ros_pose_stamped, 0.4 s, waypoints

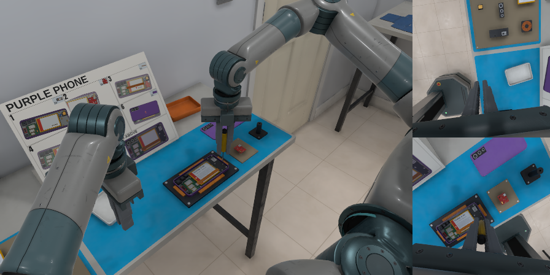R 512 40 931, 1 0 -100, -67 -74 0, 14. L 476 391 976, 0 0 -100, 100 0 0, 9. Base. Camera 83 537 1545, 53 -53 -66, -70 -71 0
right_pose: {position: {x: 0.5119, y: 0.0400, z: 0.9307}, orientation: {x: 0.933, y: -0.360, z: 0.005, w: 0.001}}
right_gripper: {position: 0.0141}
left_pose: {position: {x: 0.4761, y: 0.3906, z: 0.9759}, orientation: {x: -0.708, y: -0.706, z: 0.001, w: 0.000}}
left_gripper: {position: 0.0091}
base: {forward: 0.0000, left: 0.0000, turn_left: 0.000}

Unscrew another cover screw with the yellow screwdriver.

right_pose: {position: {x: 0.5124, y: 0.0402, z: 0.9249}, orientation: {x: 0.987, y: 0.160, z: -0.001, w: -0.001}}
right_gripper: {position: 0.0000}
left_pose: {position: {x: 0.4764, y: 0.3908, z: 0.9755}, orientation: {x: -0.708, y: -0.706, z: 0.001, w: 0.000}}
left_gripper: {position: 0.0095}
base: {forward: 0.0000, left: -0.0001, turn_left: 0.000}
